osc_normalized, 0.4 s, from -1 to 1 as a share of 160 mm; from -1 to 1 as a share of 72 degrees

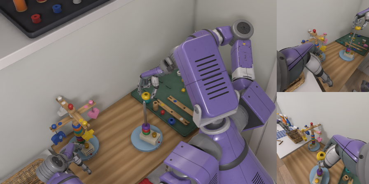R 416 -46 310, -12 48 -87, 97 24 0, 21, tips 15 22 124, 15 70 126, 7 45 63, -10 43 56. L 423 323 267, -25 -43 -87, -87 50 0, 96, tips 15 12 123, 21 -106 124, 4 -106 125, -13 -107 122. Base. Camera -219 680 1344, 47 -50 -72, -77 -63 -6

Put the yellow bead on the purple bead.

[0.011, 0.051, -0.025, 0.000, -0.002, -0.044, 0.89, 0.000, 0.000, 0.000, 0.000, 0.000, 0.000, 0.000, 0.000, 0.000, 0.000, 0.000, 0.000, 0.000, 0.000, 0.000, 0.000, 0.000, 0.000, -1.00, 0.000, 0.000, 0.000, 0.000, 0.000, 0.000, 0.000, 0.000, 0.000, 0.000, 0.000, 0.000, 0.000, 0.000, 0.000]
